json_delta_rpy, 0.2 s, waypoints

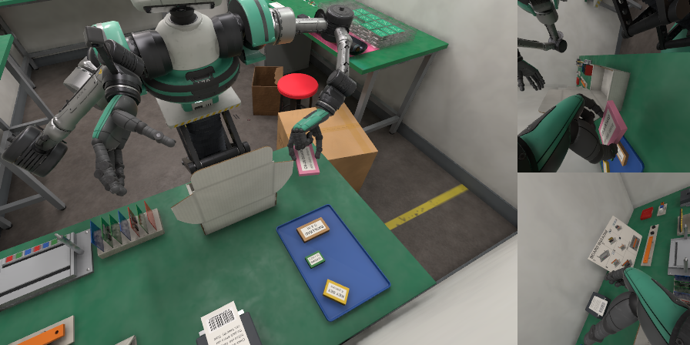R 483 -220 365, 86 34 -37, 26 -93 -26, 96, tips 15 -12 123, 21 106 124, 4 106 125, -13 107 122, -28 104 102. L 433 184 130, 56 -22 -80, 37 93 0, 36, tips 15 -12 124, 15 -82 125, 6 -45 63, -10 -42 56, -22 -42 51. Base. Camera 839 -169 692, -57 28 -77, 46 89 -3

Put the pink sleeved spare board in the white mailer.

{"right": {"position": {"x": -0.2, "y": -0.2, "z": -0.1}}, "left": {"position": {"x": -45.8, "y": -26.9, "z": 3.1}, "rotation": {"roll": 0.1, "pitch": 1.1, "yaw": -1.2}, "grip": 0.23, "thumb": {"thumb_x": 0.5, "thumb_y": -15.6, "thumb_z": -2.0}, "index": {"index_x": 1.3, "index_y": 15.4, "index_z": -1.7}, "middle": {"middle_x": 0.0, "middle_y": -0.1, "middle_z": 0.0}, "ring": {"ring_x": -0.1, "ring_y": -0.2, "ring_z": -0.1}, "little": {"little_x": 0.3, "little_y": 0.0, "little_z": -0.1}}, "base": {"forward": 0.5, "left": 0.5, "turn_left": 0.0}}
